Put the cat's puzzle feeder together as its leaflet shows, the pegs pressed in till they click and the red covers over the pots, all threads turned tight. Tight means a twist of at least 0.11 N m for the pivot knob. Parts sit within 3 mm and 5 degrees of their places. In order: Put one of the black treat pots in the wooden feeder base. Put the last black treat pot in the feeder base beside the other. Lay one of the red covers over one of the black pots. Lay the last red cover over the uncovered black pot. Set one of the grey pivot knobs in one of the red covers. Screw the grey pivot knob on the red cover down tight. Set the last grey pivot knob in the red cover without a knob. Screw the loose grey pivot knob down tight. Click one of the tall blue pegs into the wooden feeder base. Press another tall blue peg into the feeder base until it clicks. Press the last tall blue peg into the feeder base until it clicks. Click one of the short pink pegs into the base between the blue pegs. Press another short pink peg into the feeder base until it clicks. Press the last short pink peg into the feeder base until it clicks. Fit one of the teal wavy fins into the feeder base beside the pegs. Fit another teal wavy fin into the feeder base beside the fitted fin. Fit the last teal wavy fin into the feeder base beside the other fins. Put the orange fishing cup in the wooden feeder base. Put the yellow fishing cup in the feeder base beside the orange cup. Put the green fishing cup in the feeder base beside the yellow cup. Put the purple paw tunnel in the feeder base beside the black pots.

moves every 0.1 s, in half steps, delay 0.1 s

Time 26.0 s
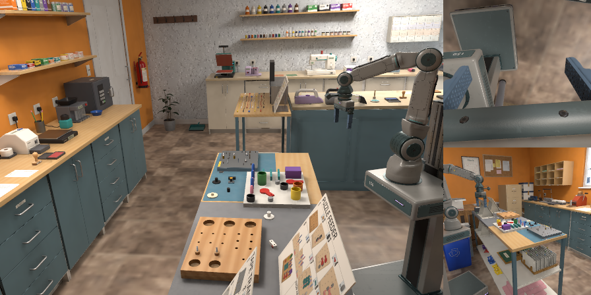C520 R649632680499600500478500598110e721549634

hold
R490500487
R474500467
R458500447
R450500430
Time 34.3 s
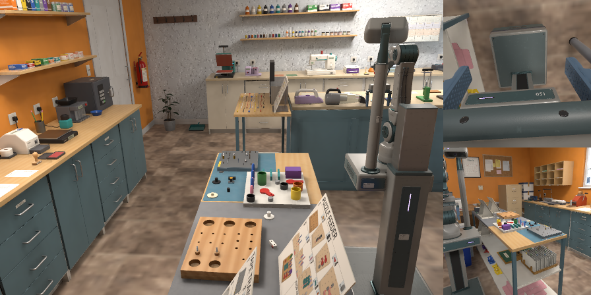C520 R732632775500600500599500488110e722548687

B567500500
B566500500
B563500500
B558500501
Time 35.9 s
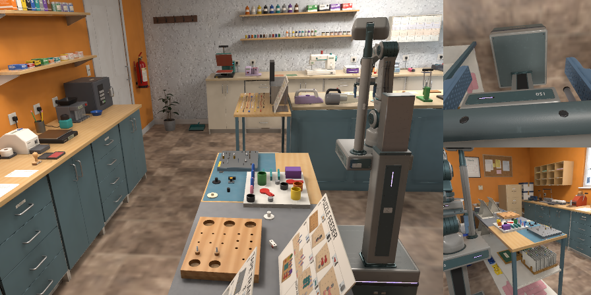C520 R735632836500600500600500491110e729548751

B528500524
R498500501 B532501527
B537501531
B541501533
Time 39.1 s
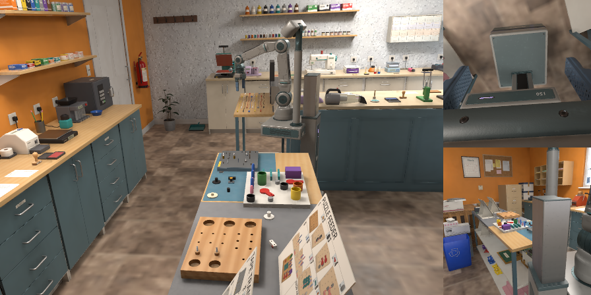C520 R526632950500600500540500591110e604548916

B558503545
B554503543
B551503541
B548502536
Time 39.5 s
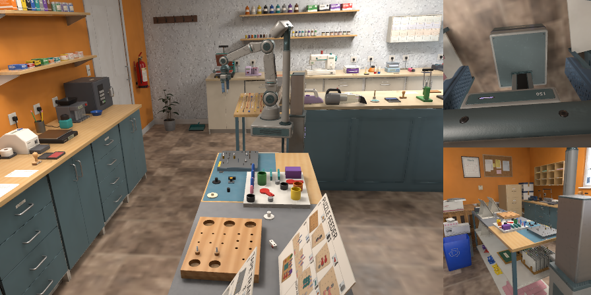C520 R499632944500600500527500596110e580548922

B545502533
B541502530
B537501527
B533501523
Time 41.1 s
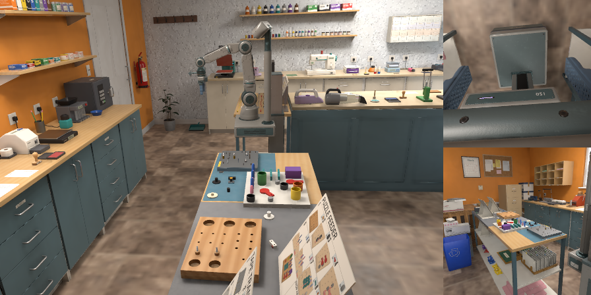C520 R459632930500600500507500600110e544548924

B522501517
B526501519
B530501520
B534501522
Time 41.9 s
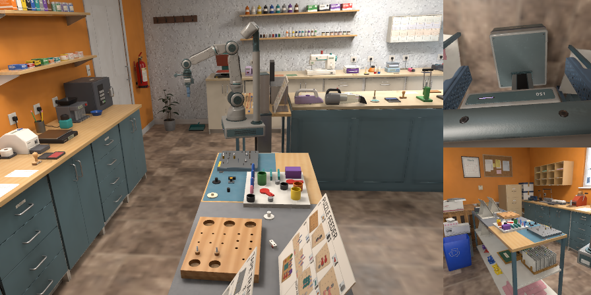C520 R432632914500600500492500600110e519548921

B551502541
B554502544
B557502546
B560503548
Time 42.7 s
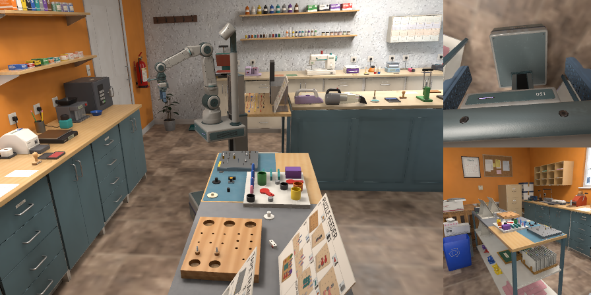C520 R386632870500600500463500593110e465548903

B570504557
R500500497 B571504557
B573504557
B574504559
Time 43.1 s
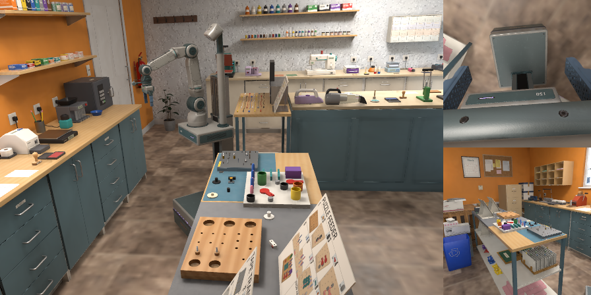C520 R369632843500600500449500586110e445548890

B574505560
B575505560
B575505559
B575504557
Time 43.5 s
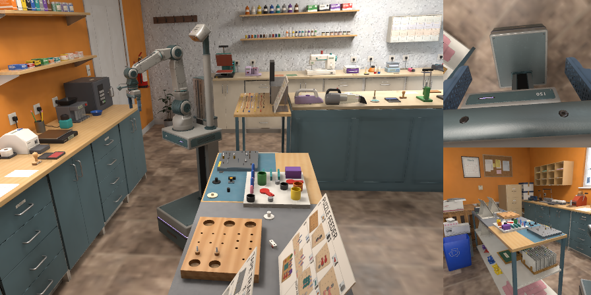C520 R354632808500600500434500575110e420548868

B575504558
B574504558
B573505559
B572504557
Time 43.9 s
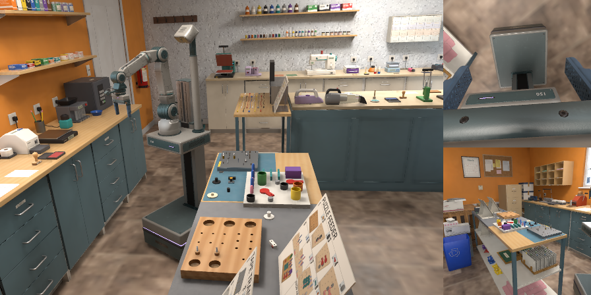C520 R346632771501600500421500561110e399548842

B571504554
B570504553
B568504553
B566504550
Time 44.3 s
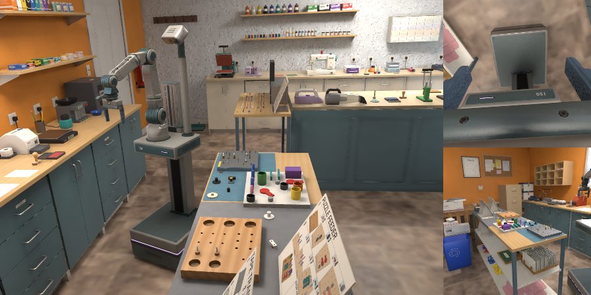C520 R345632731500600500411500545110e382548807

B563503548
B561503546
B559503544
B556503542
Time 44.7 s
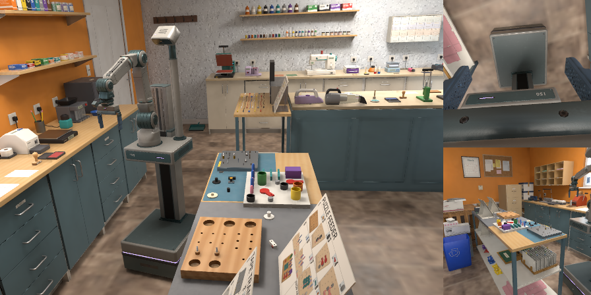C520 R350632699500600500405500530110e375548780

B552502539
R500498503 B549502536
B547502534
B543501531
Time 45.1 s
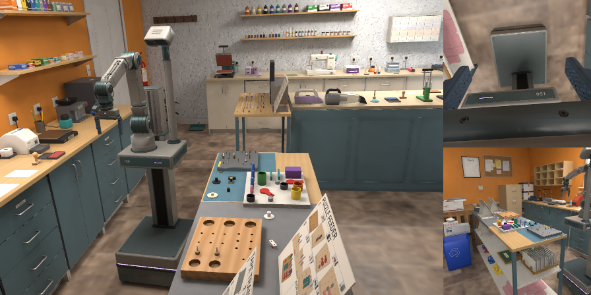C520 R357632675500600500402500518110e372548758

B539501527
B536501525
B532501523
B528500519
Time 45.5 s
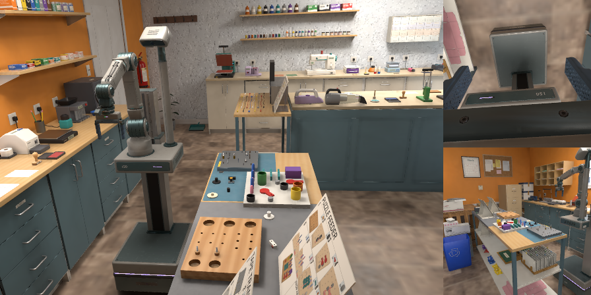C520 R363632659500600500401500510110e371548746

R498500501 B524500515
B520500513
B515500512
B511500509
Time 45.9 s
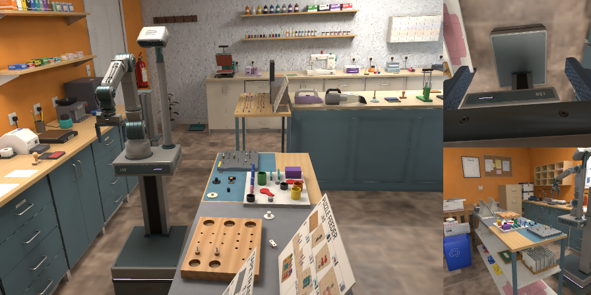C520 R367632649500600500400500506110e371548734

B507500507
hold
hold
hold
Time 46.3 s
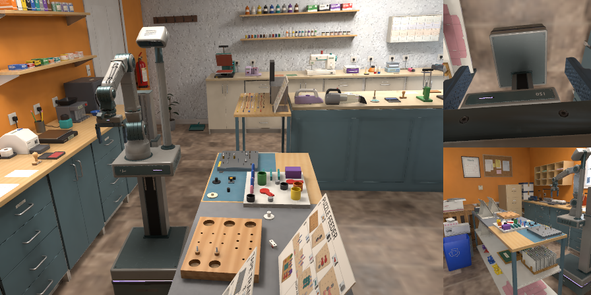C520 R368632646500600500400500504110e371548731

B502500500
B510500498
B521500496
B532500493
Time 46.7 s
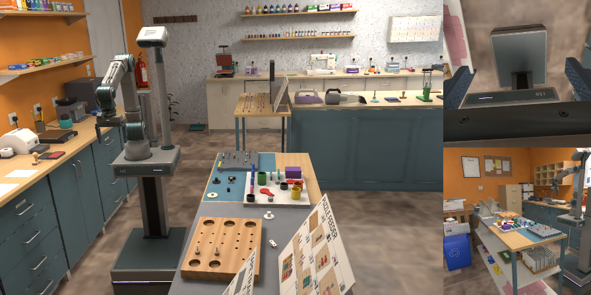C520 R368632644500600500400500504110e371548730

B542499489
B551499487
B558499488
B562499489
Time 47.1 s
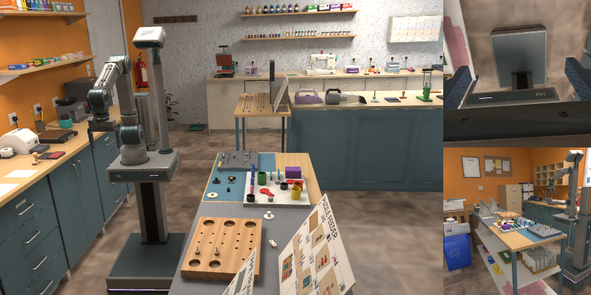C520 R364632621500600500400500507110e370548706

B565499488
B566499488
B565499489
B561499490
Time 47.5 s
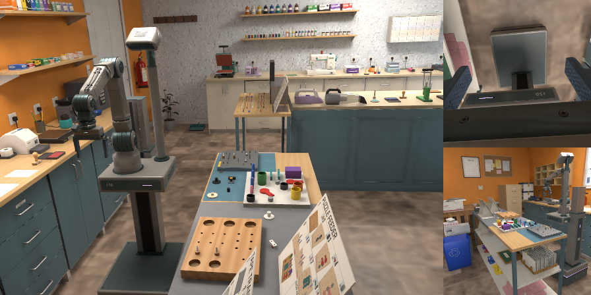C520 R359632593500600500401500510110e366548677

B555499491
B548499492
B539499495
B529499497
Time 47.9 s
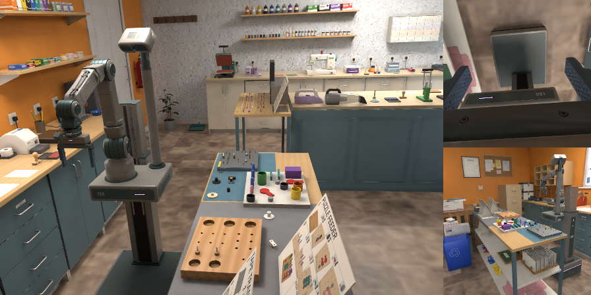C520 R353632572500600500401500513110e364548656

B517499499
B507499501
B501499506
B501499512
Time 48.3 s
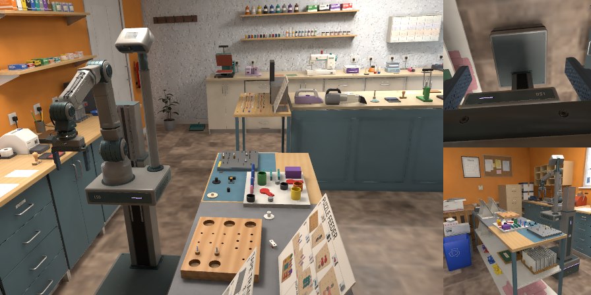C520 R352632567500600500401500513110e363548651

B503499519
B505499525
B506499531
B506500538
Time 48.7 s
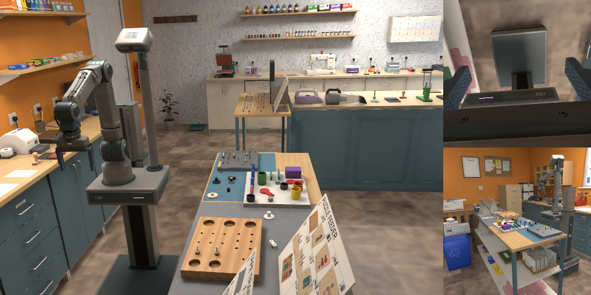C520 R360632565500600500400500506110e364548650

R502500499 B508500544
B509500549
B510500555
B511500561
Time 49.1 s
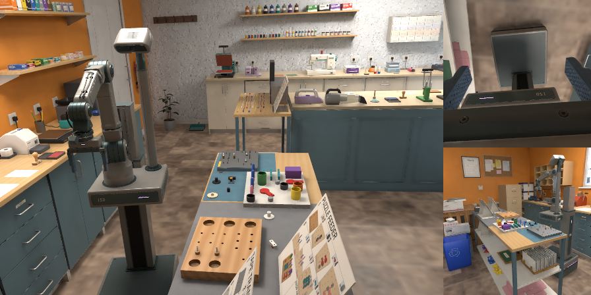C520 R375632561500600500400500492110e367548646

R501500502 B512500566
B513500570
B514500575
B514500579
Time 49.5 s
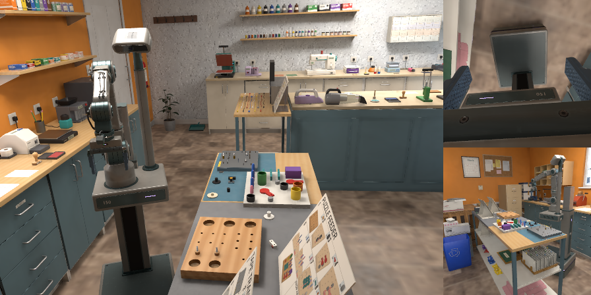C520 R397632560500600500404500472110e372548641

B515501582
B515501585
B516501587
B516501588
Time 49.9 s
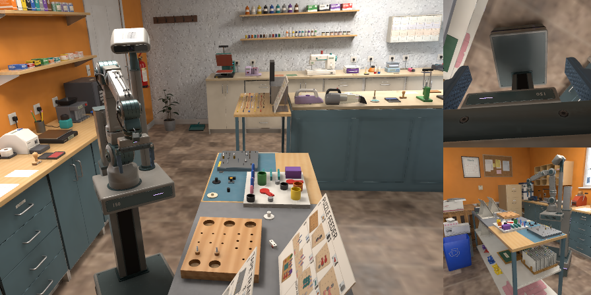C520 R423632564500600500413500450110e379548637

B516501589
B516501590
B516501589
B516501588
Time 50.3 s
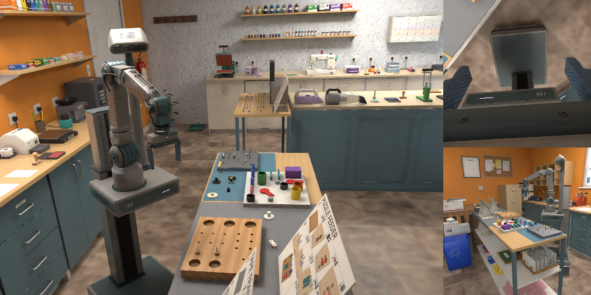C520 R448632575500600500429500429110e388548635

B516501586
B516501585
B515501582
B515501579
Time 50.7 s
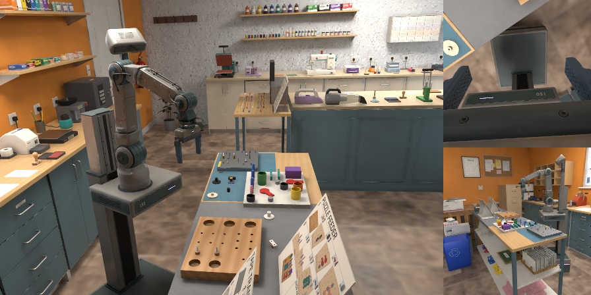C520 R467632589500600500446500416110e394548634

B514501575
B513501571
B512501566
B511501561
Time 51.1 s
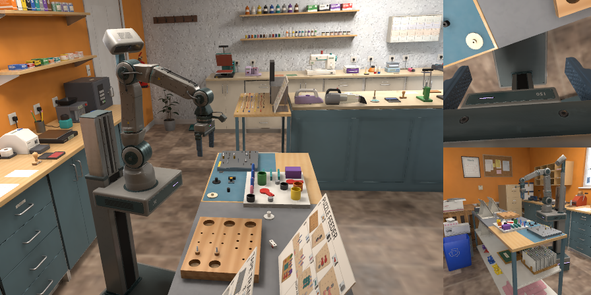C520 R483632609500600500467500405110e403548636

B510501555
B509501549
B508500542
B507500536
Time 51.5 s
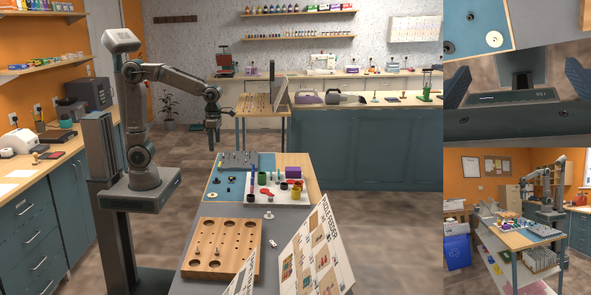C520 R490632622500600500481500402110e407548637

B506500530
R499500498 B505500524
B504500516
R500498497 B502500509
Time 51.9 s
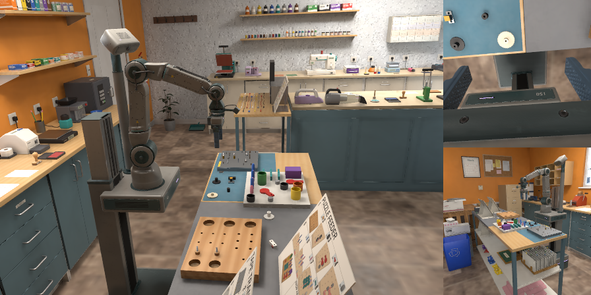C520 R494632631500600500489500401110e410548639

hold
R499500498
hold
hold
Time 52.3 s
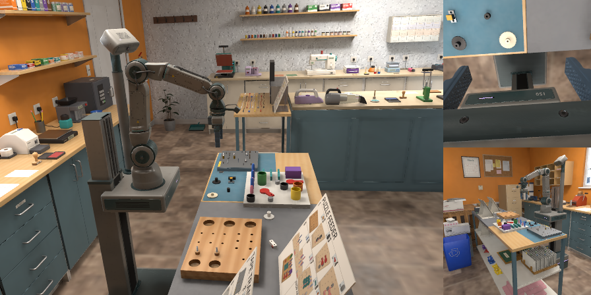C520 R494632631500600500490500400110e410548639

hold
R515522493 B500500500
R534548486500502500500
R551570478500504500500
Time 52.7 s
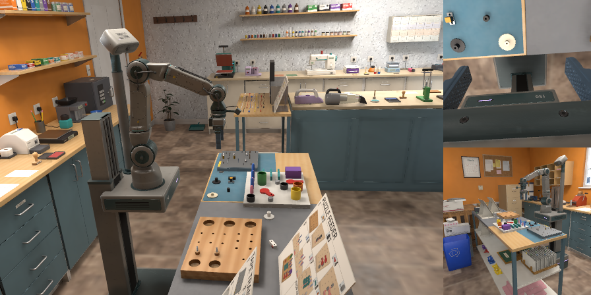C520 R496635630500600500490500400110e412548639

R557580475500506500460
R560586476500506500460
R563588473500504497460
R563588473500504497478
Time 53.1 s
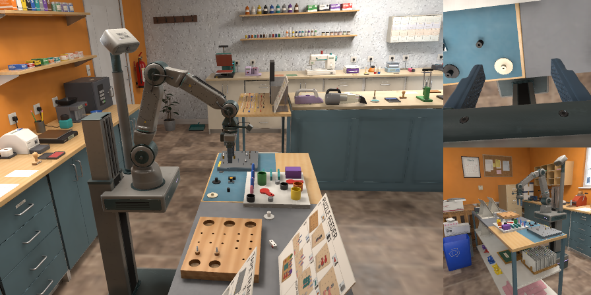C520 R509653625499600500486500401068e430551639

R560586473499504498500
R560586473499504498500
R560582476500506497500
R549568479
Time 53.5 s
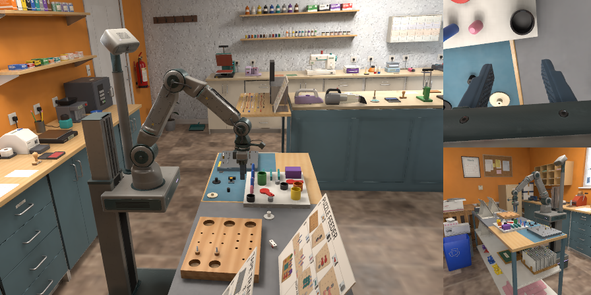C520 R524674618500600500482500402055e455562636

R538550483500502500500
R519528492500502500500
hold
R500498500
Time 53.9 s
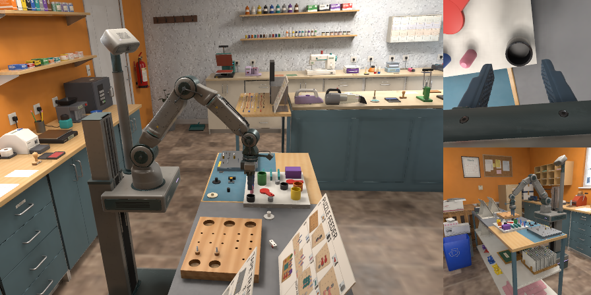C520 R529681616499600500481500402055e462567634

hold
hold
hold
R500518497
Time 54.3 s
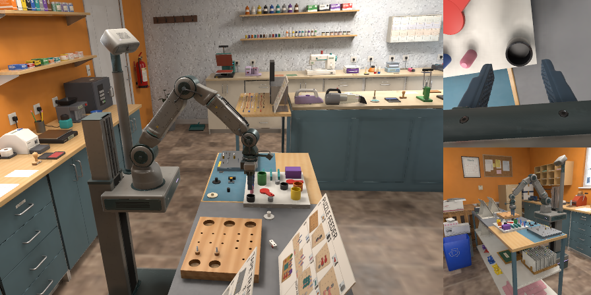C520 R529681616500600500481500402055e462567634

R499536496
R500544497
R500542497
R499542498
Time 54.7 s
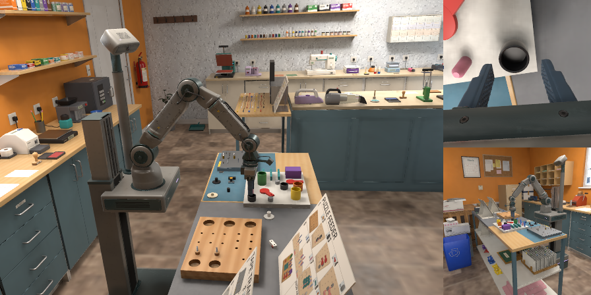C520 R529690615500600500481500402055e466571633

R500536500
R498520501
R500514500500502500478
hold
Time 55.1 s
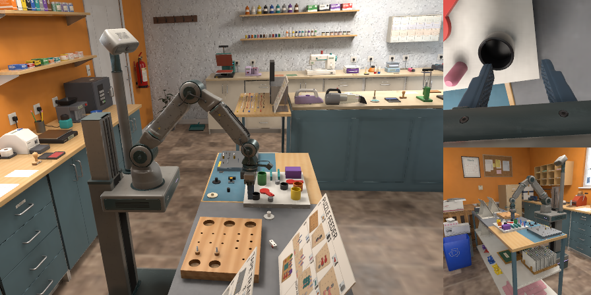C520 R528693615501600501481501402053e468572632

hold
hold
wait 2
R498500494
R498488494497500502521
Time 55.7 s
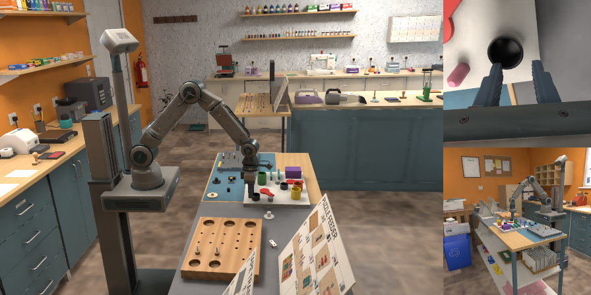C520 R529693616501600502480502402034e468572632

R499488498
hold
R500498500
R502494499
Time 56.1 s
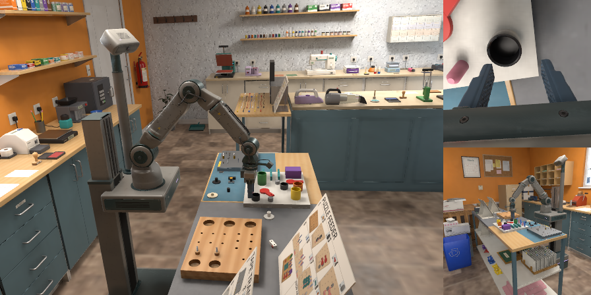C520 R528691615500600500480500402055e467571632

R500470500
R504448505
R521454511499496498500
R538474516500494500500
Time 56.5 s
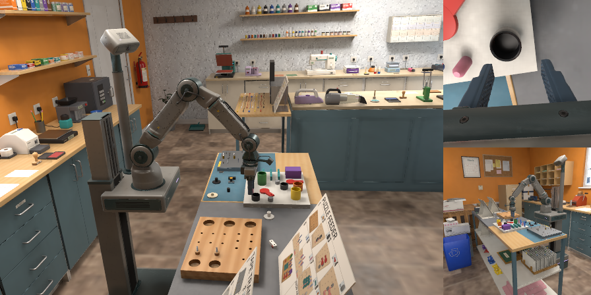C520 R529685615500600500480500402055e464569633

R530492512
hold
hold
hold
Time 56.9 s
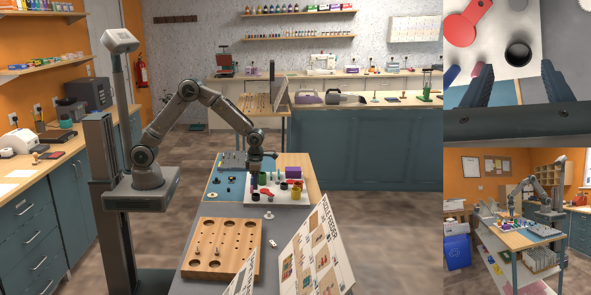C520 R534682617500600500483500401055e465570634

R500520500
R499540498
R500544497
R500538497
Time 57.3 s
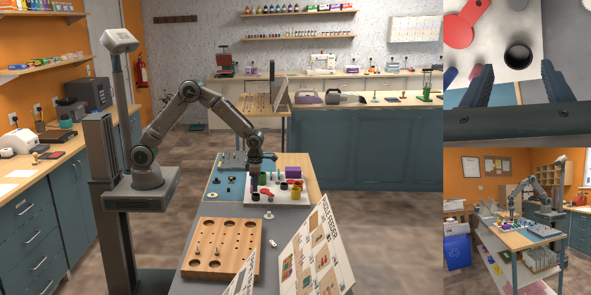C520 R534687617500600500483500402055e468573634

R499534498
R500530500
R500518500
R500506500
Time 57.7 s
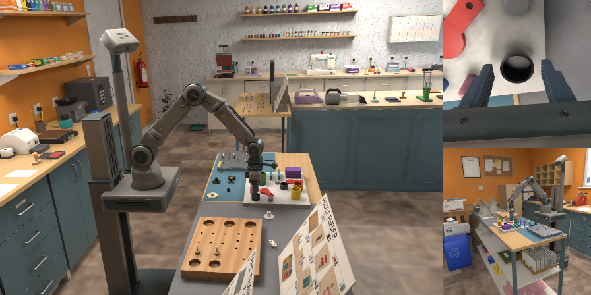C520 R534694617500600500483500402055e471575633

hold
R500500500500500500478
hold
hold
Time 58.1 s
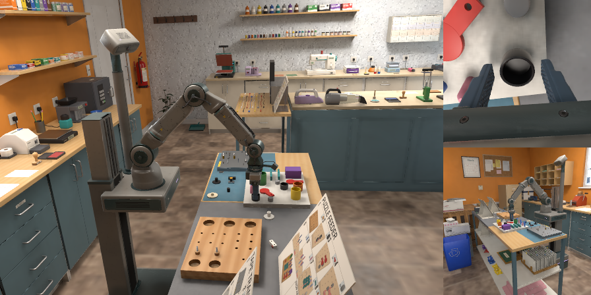C520 R534694617500600500483500402046e471575633

hold
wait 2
R500472500500500500490
R498442497
R490424477500504500500
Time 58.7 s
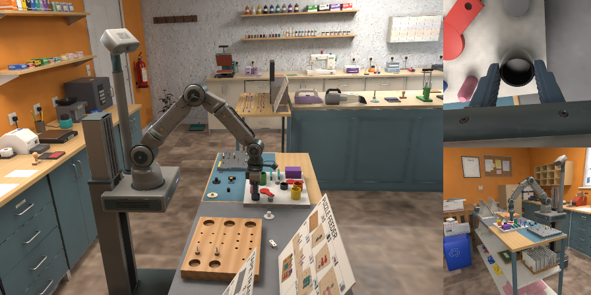C520 R534691617500600500483500402039e468573633

R483426452500508500500
R476448427500512500500
R468472411500514500500
R464490403500516500500
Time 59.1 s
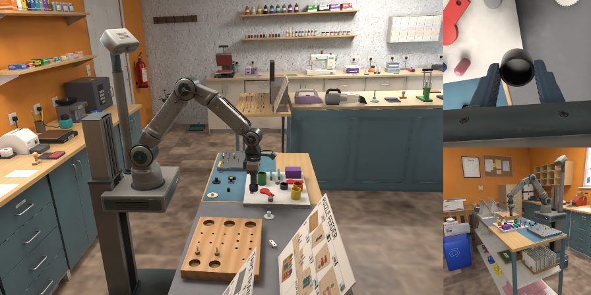C520 R530677605501600500476500403039e461567629

R462498400498518501500
R463500402498516501500
R463500402500516500500
R463500399500516500500
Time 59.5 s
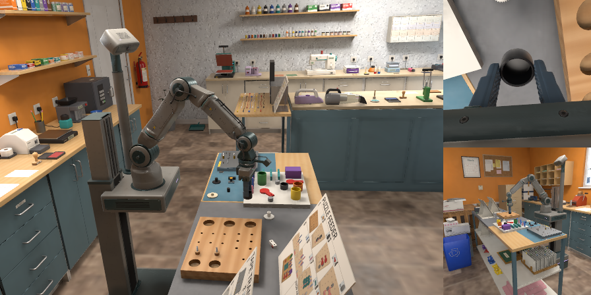C520 R522676586500600500466500406039e459567622

R465500400500516500500
R463500402500516500500
R463498402500518500500
R465500400500518500500
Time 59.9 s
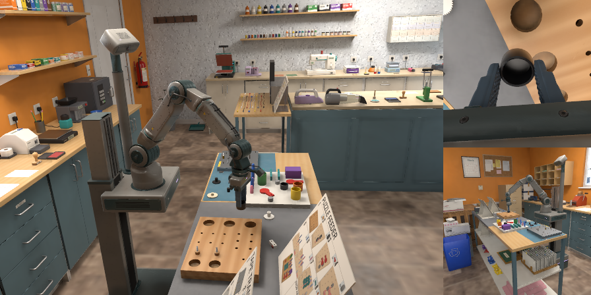C520 R513676562500600500453500412039e458570610

R465500400500516500500
R462500400498516501500
R462500400497516500500
R465500400499516498500
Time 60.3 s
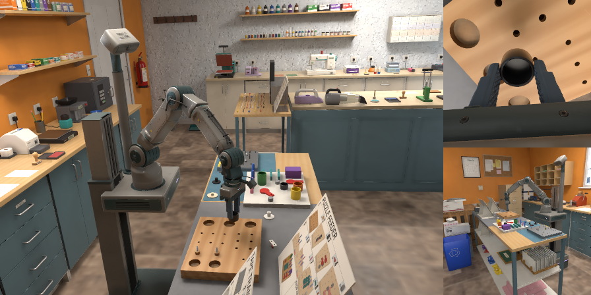C520 R504676540500600500442500418039e457575600

R465500400500518500500
R465500400500518500500
R463500402500516500500
R463504402499516498500
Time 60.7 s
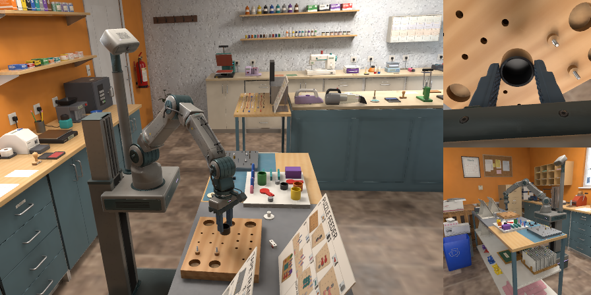C520 R497676521500600500433500426039e456581590

R465512408499516498500
R476524435500510500500
R487530461498506501500
R495520484
